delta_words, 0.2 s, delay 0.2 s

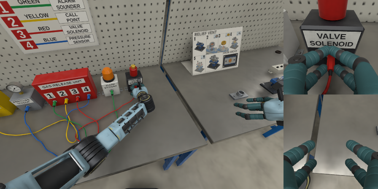R 415 394 286, -23 74 63, 94 0 34, 50, tips 19 -33 131, 19 33 131, -19 34 131, -19 -34 131. L -35 535 542, -27 38 88, 96 0 29, 0, tips 19 3 130, 19 -7 131, -19 -12 131, -19 12 130. Base. Head 0 48. Camera 1459, 0 74 67, 100 0 0

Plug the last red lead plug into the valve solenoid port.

R right 0 open 1t500500500i500500500m500500500r500499500 L right 1 up 7 near 4 tipnear 1 open 48t500529501i500473500m500475500r500526501 B500500500
